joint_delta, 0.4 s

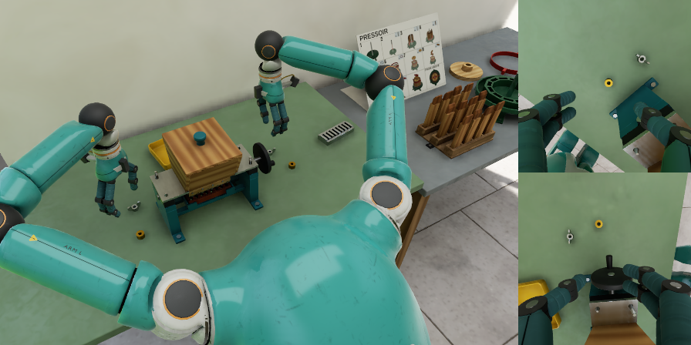R joints 133 72 -75 94 112 -105 -124, 511 -205 205, -6 -1 -100, -100 1 6, 47, tips 0 -33 145, 12 32 147, -12 31 146. L joints 144 81 -96 106 -65 92 4, 487 237 164, -3 2 -100, 65 -75 -3, 75, tips 0 47 146, 12 -45 147, -12 -46 147. Torso joints 330. Base. Camera -280 277 921, 62 -35 -70, -49 -87 -1

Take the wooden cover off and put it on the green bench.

R603384465426550493567501t500500500i500500500m500500500 L544501539444528580212501t500500500i500500500m500500500 B500500500
